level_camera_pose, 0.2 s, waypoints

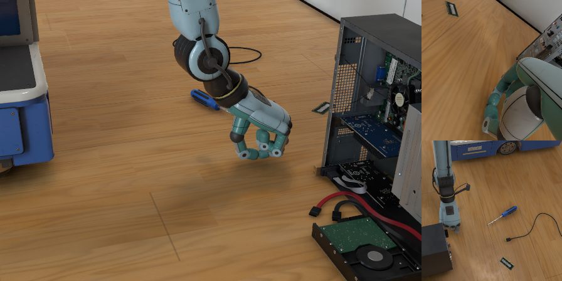R 108 564 975, -1 100 4, 98 0 22, 0, tips 21 46 128, 23 63 130, 8 53 77, -12 51 68, -26 49 62. Camera 573, 1 47 88, 100 -3 0
R527641494499600504598500522000t500500500i500500500m500500500r500500500l500500500

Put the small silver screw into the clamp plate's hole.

R527641494500600500596500527001t501504498i501496498
